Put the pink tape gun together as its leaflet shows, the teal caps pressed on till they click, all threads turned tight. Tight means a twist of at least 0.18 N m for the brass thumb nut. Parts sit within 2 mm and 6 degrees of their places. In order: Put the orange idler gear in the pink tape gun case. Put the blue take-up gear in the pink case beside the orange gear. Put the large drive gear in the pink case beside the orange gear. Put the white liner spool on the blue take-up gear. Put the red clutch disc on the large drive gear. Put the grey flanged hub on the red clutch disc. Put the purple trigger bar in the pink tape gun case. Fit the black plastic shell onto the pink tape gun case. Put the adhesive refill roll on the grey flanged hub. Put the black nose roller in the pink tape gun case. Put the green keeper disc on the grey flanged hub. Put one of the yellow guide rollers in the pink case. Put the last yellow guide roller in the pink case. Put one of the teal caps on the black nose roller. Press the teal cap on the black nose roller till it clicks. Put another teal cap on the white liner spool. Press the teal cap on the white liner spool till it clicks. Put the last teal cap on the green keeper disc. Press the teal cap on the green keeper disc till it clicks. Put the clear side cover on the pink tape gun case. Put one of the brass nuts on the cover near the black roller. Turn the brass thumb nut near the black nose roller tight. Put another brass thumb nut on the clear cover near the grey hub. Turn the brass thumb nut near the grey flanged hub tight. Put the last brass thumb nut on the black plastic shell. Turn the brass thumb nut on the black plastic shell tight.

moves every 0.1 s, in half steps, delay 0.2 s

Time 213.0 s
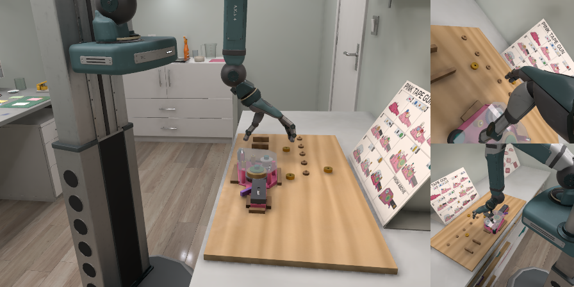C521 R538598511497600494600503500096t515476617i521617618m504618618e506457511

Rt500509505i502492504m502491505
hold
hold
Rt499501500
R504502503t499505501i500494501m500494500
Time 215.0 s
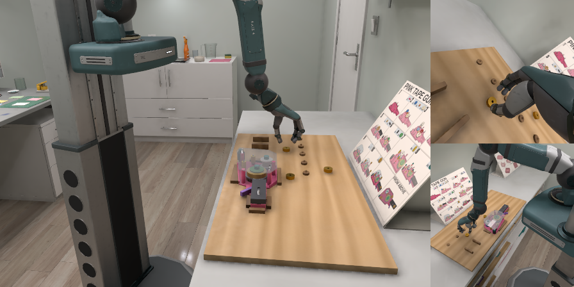C521 R558608537500600500599500513033t515523624i524571625m507571625e511469527

R499528498m500501500
R499524498i500501500m500501500
R497522499
R500516500
R500510500
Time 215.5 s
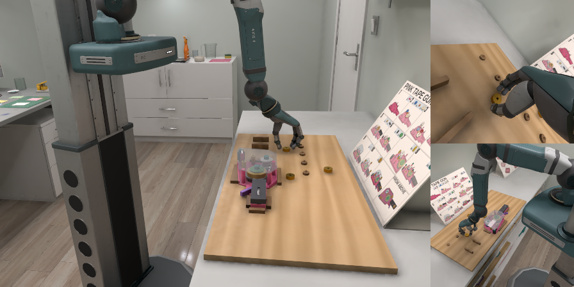C521 R558614536500600500599500513032t515523624i524570625m507571625e512474527

hold
hold
Rt500504500i500496500m500495500
hold
Rt500504500i500496500
Rt500504500i500496500m500495500
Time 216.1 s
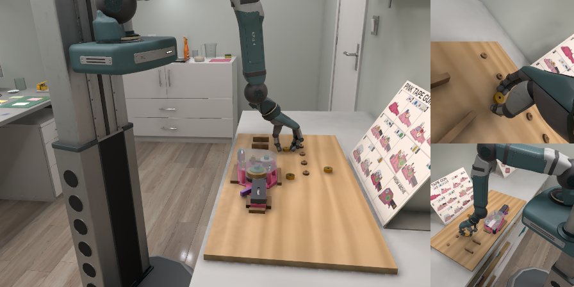C521 R558616536500600500599500513029t515525624i524569625m507568625e513477527

Rt500503500i500496500m500495500
Rt500503500i500496500
Rt500499500i500496500m500501500
Ri500496500
Rt500501500i499500500m500498500
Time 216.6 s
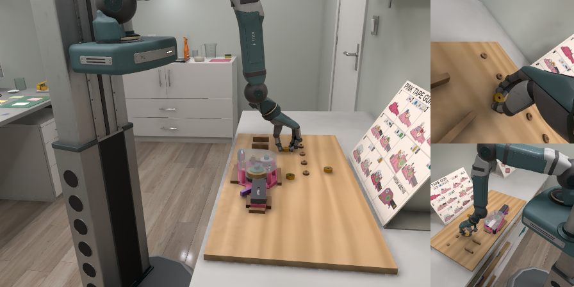C521 R558616536500600500599500513020t515528624i524563625m507563626e513477527

Rt500509498i499499499m500495498
Rt501514497i499497499m499493498
Ri500496499
R500496500t501511497
R496480495i500495499m500494498
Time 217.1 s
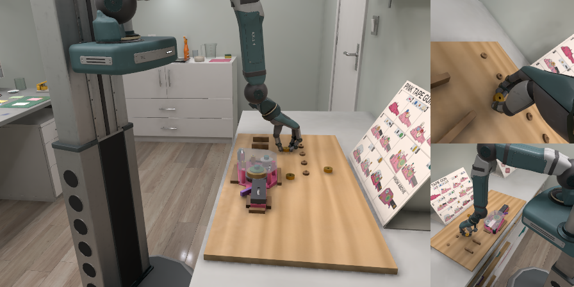C521 R558616536500600500599500513018t516529624i523562625m506563625e513477527

R486462489500502500500t500510497
R459456471500506500500i499495498m500493497
R433458452500510500500
R419464441500512500500t500511497m500492497
R417470438500514500500t501513496i499495498
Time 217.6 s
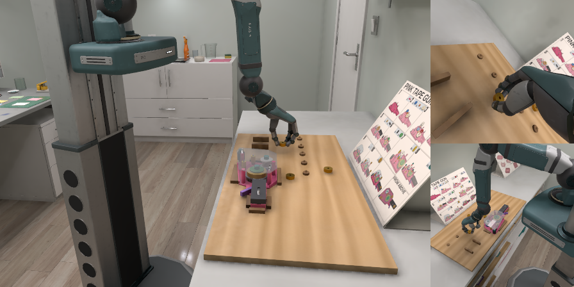C521 R552608532500600500600500510017t516530624i524561625m506563625e511470525

R414472437500516500500t501515496m500492497
R414472437500518500500i499494499
R414474437500518500500
R419476437499518503500
R434490449499516503500
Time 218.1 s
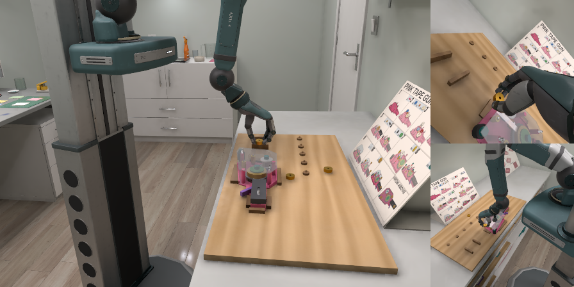C521 R530600516501600500600499495017t516530624i524561625m507563625e508460515

R454502464500512500500
R475506481500508500500
hold
R498502496
hold
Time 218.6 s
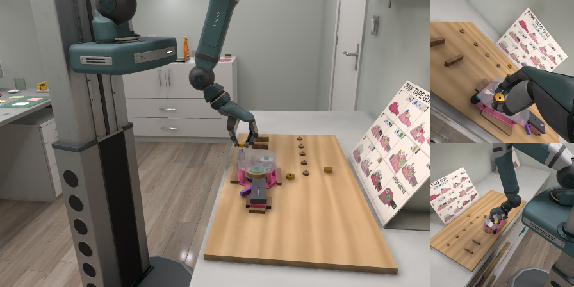C521 R517599507501600500599499484017t516530624i524561625m507563625e507460505

hold
hold
R502500499
R503502501
R503506501
R500508500
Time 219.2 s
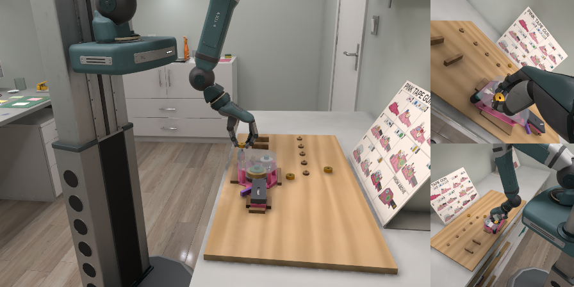C521 R517599506500600500599500484017t516530624i524561625m507563625e507460504

R500508500
R500506500
R500508500
R500510500
hold
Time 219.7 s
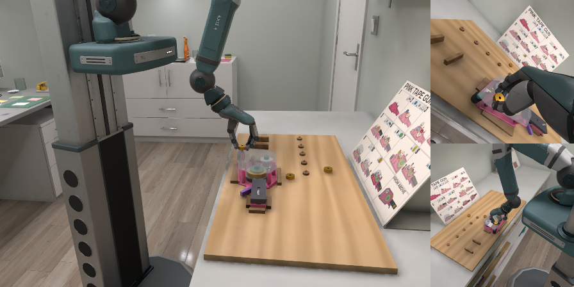C521 R517601507500600500599500484017t516530624i524561625m507563625e508462504

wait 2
Rt500507498i499497499m499496498
R500498500t500501500i500499500m500499500
R500496500t500498500i500502500m500502500
R499494498498498501500t500496500i500504500m501504500
R497482499496492506500t500490500i500513500m500511500
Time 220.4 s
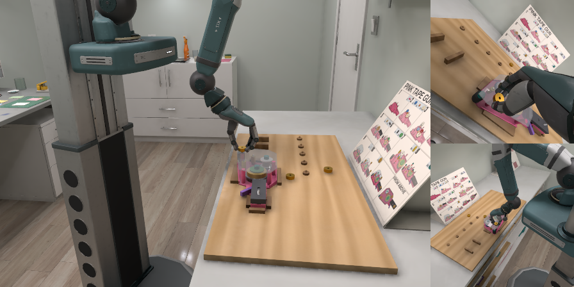C521 R517602507500600500599500484019t515528624i524561626m507563626e509464504

R497470499491484513500t500482500i500519500m500517500
R496468497480458532500t500488500i500515500m499513500
R497472493470432550500
R498472492469414557500
R498474492476406556500
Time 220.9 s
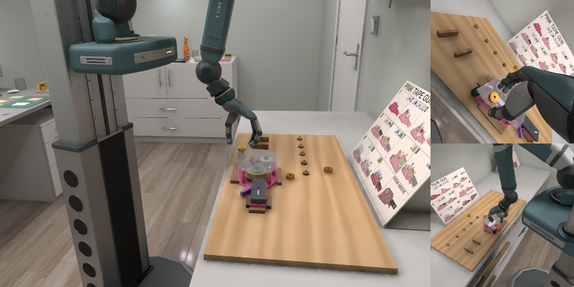C521 R516596506486598487599515505052t515513625i524580626m506580626e504454505

R501482493481398549500
R504490494485392538500t500501500i500499500
R506498495488390526500
R505504497493388517500
R505506497493386514500
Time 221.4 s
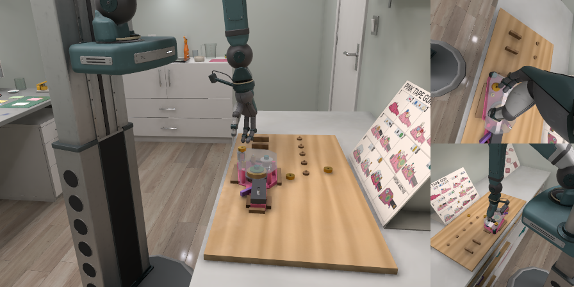C521 R516591502479582447546556569053t515513624i524581626m506580626e499445509

R506506499496386511500
R506506504497388508500
R507506506498388505500
R507506506499390503500
R507504506500396500500
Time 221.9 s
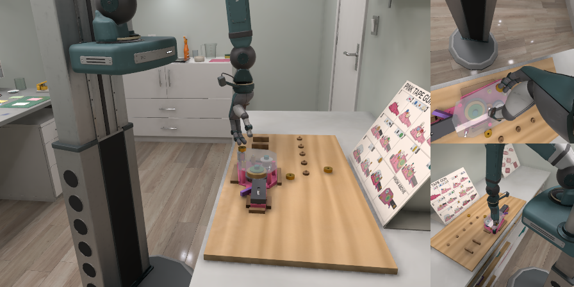C521 R519592502530580447462561570052t515514624i524580626m506580626e501446512

R504502505500412500500
R503502505500434500500
R502502504500464500500
hold
hold
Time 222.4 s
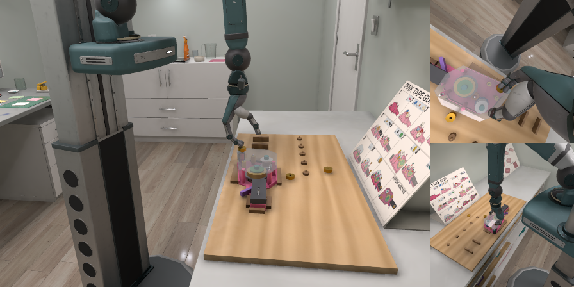C521 R522593505558580483423560522052t515514624i524580626m506580626e501447512

R500508500500510500500
R500516500500526500500
R496514497500564500500
R497508493500600500500i500503500
R496508491500620500500m500503501
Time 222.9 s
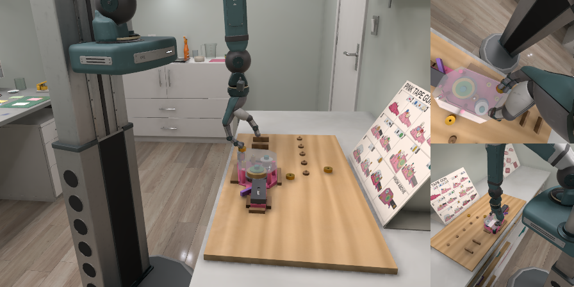C521 R521595505555580477426560531049t515514624i524577625m506578625e502448512

R494506492500624500500i500506500
R493506494499624498500m501505501
R491506495499624498500i501507500
R490506498499624498500i501508501m501506502
R489506501500624500500i501509501m501506502
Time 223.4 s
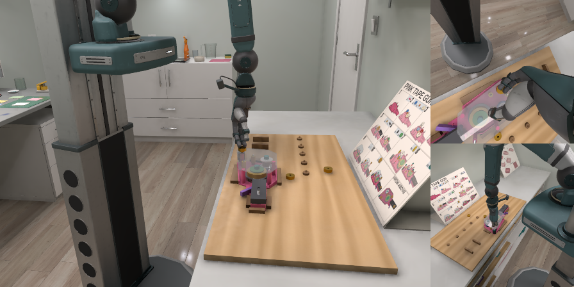C521 R518595502506580440492560579048t515514624i523576625m506577624e502449512

R490506502500624500500m500507502
R489506505500624500500i501510501
R490508507500624500500m500507502
R493508508501624502500i501511500m501508501
R495508509501624502500i501512500m501508502
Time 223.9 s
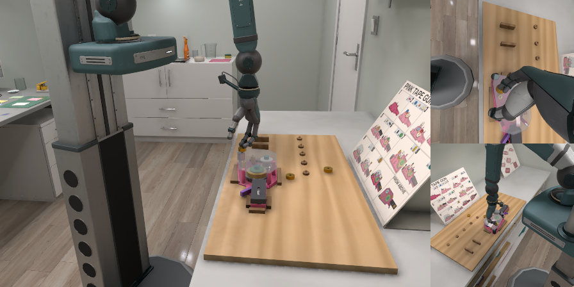C521 R513595504450580468568560542049t515514624i523577625m506579625e502450508

R498508510501624502500
R501508511501624502500i501512500
R503508512501624502500i501512500m501508502
R505508511501624502500i502512500
R506510508501624502500i502512500
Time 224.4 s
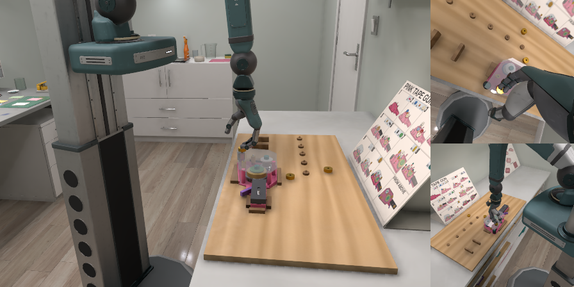C521 R513595509450580532568559457051t515514624i523579625m506579625e501449504

R510510506501624502500i502512500m501508501
R512510506501624502500
R511510504501624502500i502512500
R512510501501624502500i502512500
R510510498501624502500i502512500
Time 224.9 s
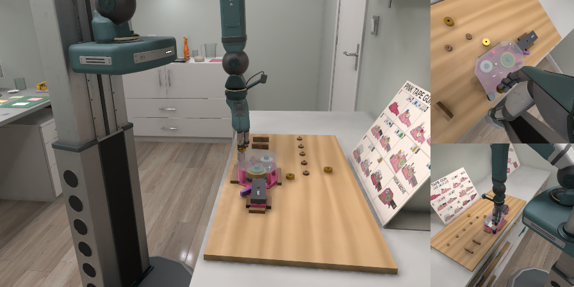C521 R517595511507580560492560421052t515514624i524580625m507581625e501448505

R509512496501624502500
R508512494500624500500
R506512493500616500500
R505510496500574500500
Ri501513500m499506502
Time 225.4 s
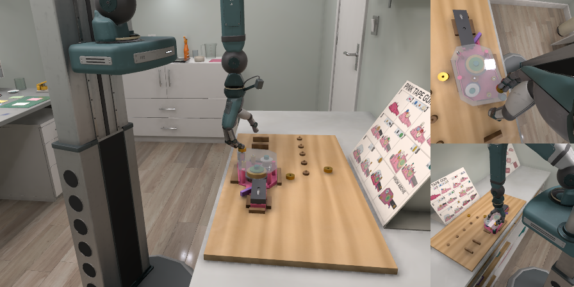C521 R521595508556580520425560473052t515514624i524580625m507581625e501448509

R500510500499506498500
hold
hold
R499500503499474498500
R498492505499442498500
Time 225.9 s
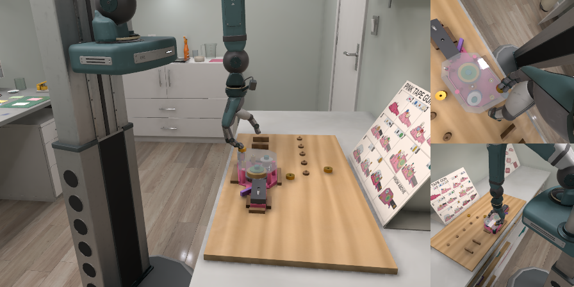C521 R522595507559580507420560490052t515514624i524580625m507581626e501448511

R494492507500412500500
R493496508500390500500i501507499m500500499
R492500506500378500500i501503499m500495498
R494502505499376498500i501499500
R490502502500378500500i500497500m500496499
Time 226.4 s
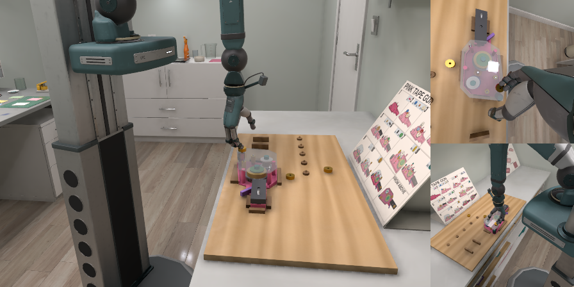C521 R520593510540580544446560441059t515514624i524590625m506586627e500446509

R490502502500378500500i500495501
R489500501500378500500i499494500
R489500496500378500500i499494500
R490500494500376500500i499495500
R492500493500376500500
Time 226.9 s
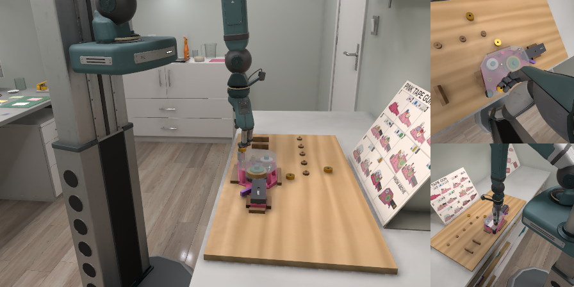C521 R515593511478580556529560426054t515514624i524584625m506581625e500447505

R494500492500378500500
R496500491500378500500
R499500489500378500500
R499500489500378500500
R502500490500378500500
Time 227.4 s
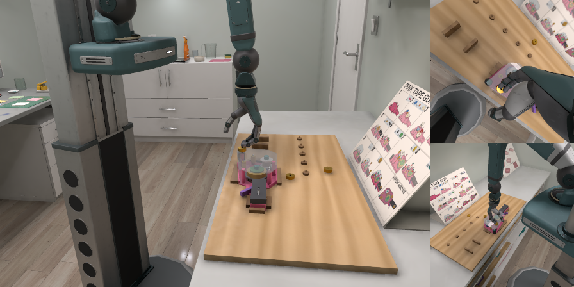C521 R512593507440580505580560494052t515514624i524580626m506581625e501448505

R505500491500376500500
R506500490500376500500
R507500492500378500500
R509500496500378500500
R510500498500378500500
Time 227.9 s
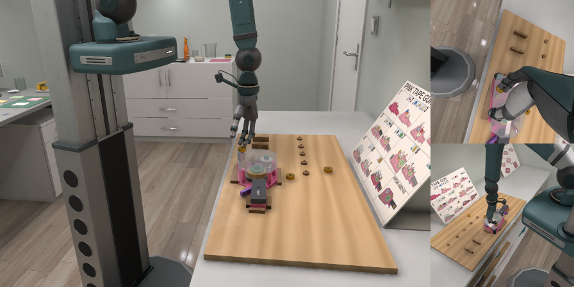C521 R514593502470580448540560569052t515514624i524580626m506581625e501448509

R512500501500378500500
R511500504500378500500
R509500505500378500500
R507500506500380500500
R505504506500396500500
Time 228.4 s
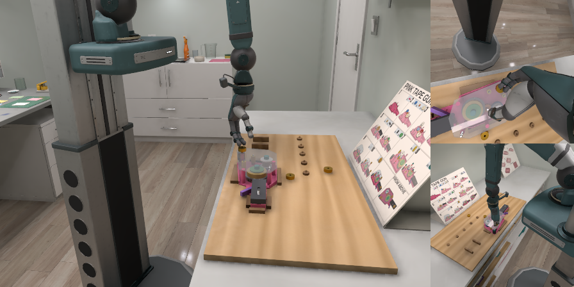C521 R520593503534580450456560566052t515514624i524580626m506581625e501447513

R505508506500420500500
R502512504500462500500
R500514500500508500500
R497510495500560500500
R498508492500600500500
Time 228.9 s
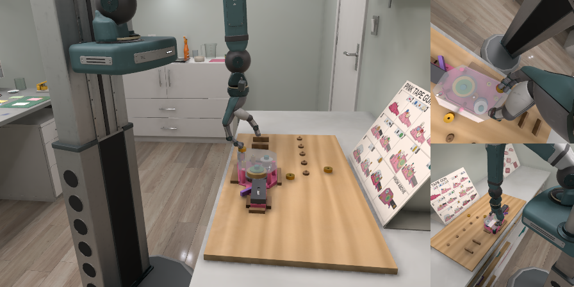C521 R521595505557580481424560525051t515514624i523579625m506580625e502448512

R496506491500620500500i501504500
R496506491499626498500i501506500
R492506493499626498500m501503502
R491506495499626498500i501507500m501504502
R490506498500626500500
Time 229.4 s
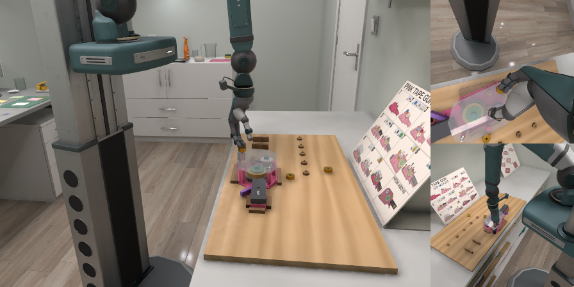C521 R518595502519580443474560576049t515514624i523577625m506578624e502449513

R488506499500624500500i501508501m501505502
R487506502500624500500i501508501
R489508505500624500500m500505502
R490508507501626502500i501508500
R491508509501626502500i502509500m500505501
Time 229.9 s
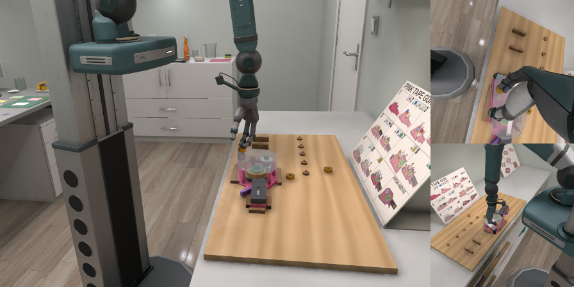C521 R514595503458580457557560556050t515514624i524578625m507579625e502450509

R494508510501624502500m500506501
R496508511501624502500i502509500
R499508512501624502500i502510500
R502508513502624504500i502510501
R505508511502626504500m501506502
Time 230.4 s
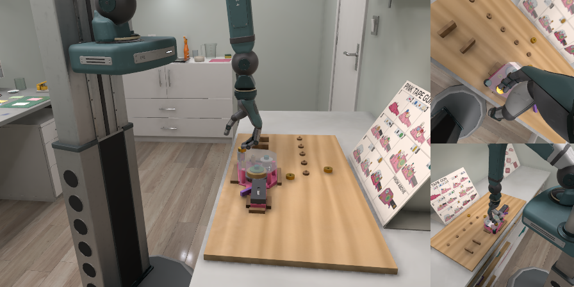C521 R513595508444581520576559474050t515514624i524579625m506579625e502449505

R507510510501626502500
R508510507501624502500i502510500
R510510506501624502500
R511510504502624504500m500506501
R512510501501624502500i502510500
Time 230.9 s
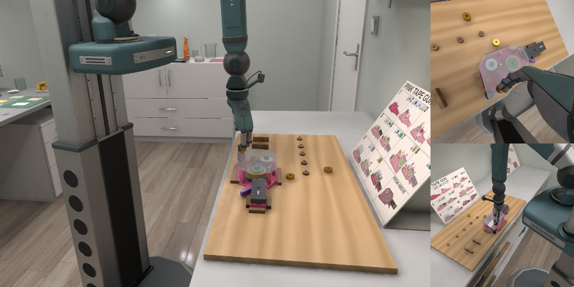C521 R516595511494580560510560421051t515514624i524579626m507580626e501448504

R511510499501626502500
R509510496501626502500m500505501
R508512494500624500500i501511500
R506510493500616500500
R505510496500576500500
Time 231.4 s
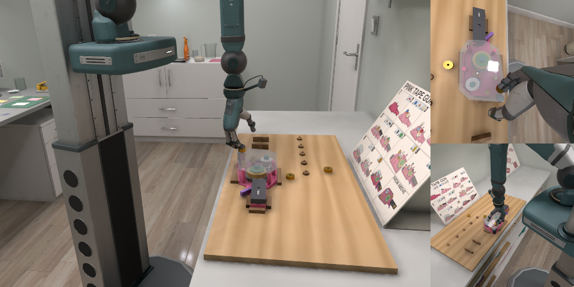C521 R521595509551580532433560457051t515514624i524579625m507581626e501448508

Rm499505501
hold
hold
R502500504499476498500
R501490506499444498500i501512500
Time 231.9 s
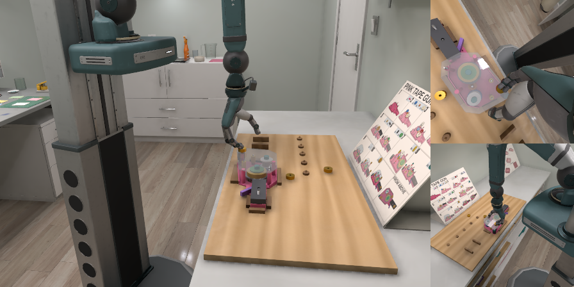C521 R522595507559580508420560489051t515514624i524579625m507581626e502448511

R496492506499412498500
R493496508500390500500i501506499m500498499
R492500506500380500500i501502499m500496499
R494500505500378500500i500499499m500496499
R491500504500378500500i500497500
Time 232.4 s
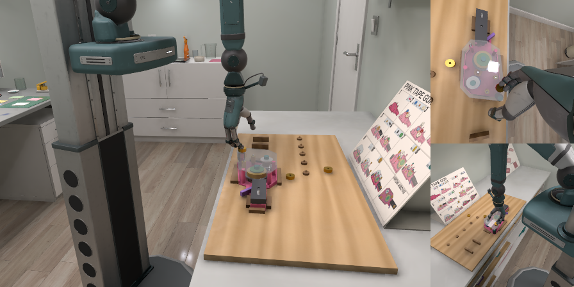C521 R520593510540580544446560441058t515514624i525589625m506584626e500447508

R488500503500378500500i499494501
R488500499499378498500i499493501
R491500495500376500500
R490500494500376500500
R492500493500378500500i500498500
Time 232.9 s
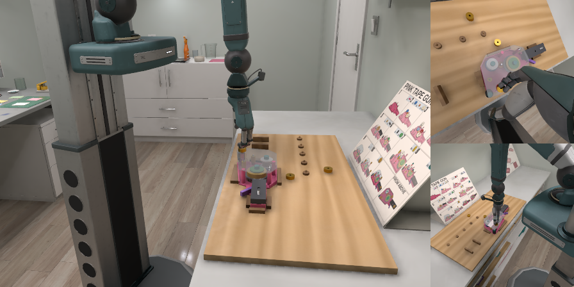C521 R515593511478580556529560426053t515514624i524583626m506581625e500447505

R494500492500378500500
R496500491500378500500
R499500489500378500500
R499500489500378500500
R502500490500376500500
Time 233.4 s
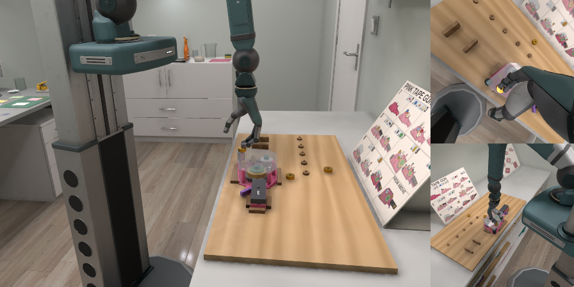C521 R512593507440580505580560494052t515514624i524580626m506581625e501448505

R505502491500376500500
R507502492500378500500
R507500492500378500500
R509498496500378500500
R510500498500378500500
